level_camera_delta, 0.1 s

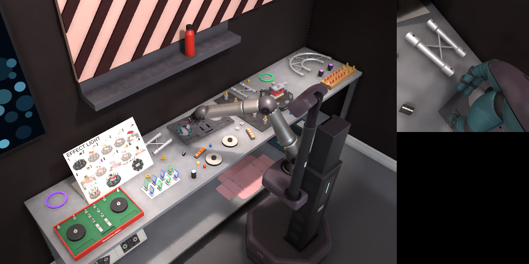R -90 1478 1630, 2 100 3, -84 0 54, 37, tips 15 21 124, 24 73 125, 6 72 125, -10 41 66, -21 39 60. Base. Camera 1588, -1 67 75, 100 1 0

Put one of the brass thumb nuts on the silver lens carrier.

R430515447498495502499t500500500i500500500m500500500r500500500l500500500
